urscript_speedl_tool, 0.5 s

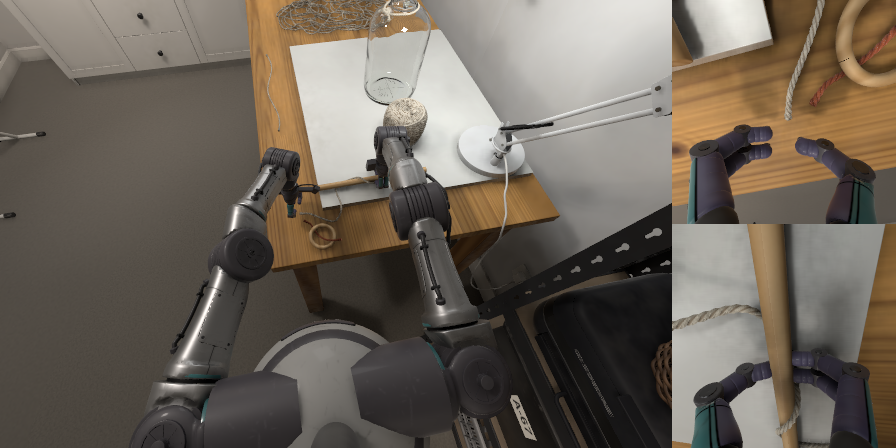R 115 642 483, -2 99 13, 20 13 -97, 11, tips 0 -12 84, 8 9 84, -8 9 85. L -103 641 392, 5 100 -1, -12 0 -99, 16, tips 0 14 84, 8 -14 85, -8 -13 85. Camera 1413, 0 88 47, 100 0 0

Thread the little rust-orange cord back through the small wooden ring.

speedl(in_tool([0.000, 0.000, 0.000, 0.00, 0.00, 0.00]), a=5) # right
rq_move(255) # right
set_thumb([0.000, 0.000, 0.000]) # right
set_index([0.000, 0.000, 0.000]) # right
set_middle([0.000, 0.000, 0.000]) # right
speedl(in_tool([0.016, 0.000, 0.007, 0.03, 0.01, 0.31]), a=5) # left
rq_move(205) # left
set_thumb([0.000, 0.000, 0.000]) # left
set_index([0.000, 0.000, 0.000]) # left
set_middle([0.000, 0.000, 0.000]) # left
